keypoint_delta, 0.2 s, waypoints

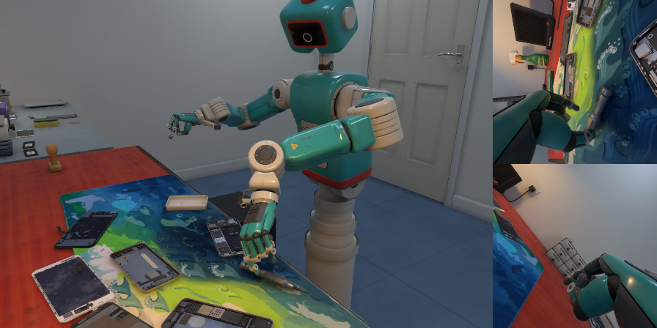R -206 244 984, -56 74 -38, -61 -67 -42, 0, tips 14 29 53, 12 32 82, 4 29 49, -6 27 43, -15 25 40. L 26 325 494, 33 91 -26, 60 1 80, 18, tips 10 -12 82, 10 -50 83, 4 -29 49, -6 -27 44, -14 -26 40. Camera 1108, 0 31 95, 100 1 0

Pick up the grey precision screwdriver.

R500500500t500500500i500500500m500500500r500500500l500500500 L500500500497500497503500504t500500500i501500500m500500500r500499500l500500500
